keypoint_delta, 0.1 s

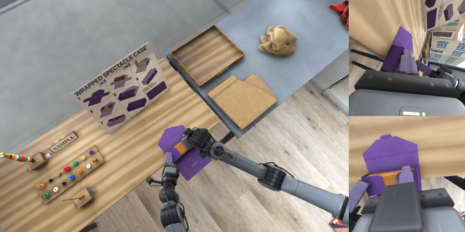R 59 1001 228, -22 94 26, 76 0 65, 0. L -28 1000 134, -3 45 89, 21 -87 44, 0. Base. Camera 1872, 0 95 32, 100 0 0

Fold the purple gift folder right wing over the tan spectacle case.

R487499505485507459548507508 L501503499500503499500503499 B500500500
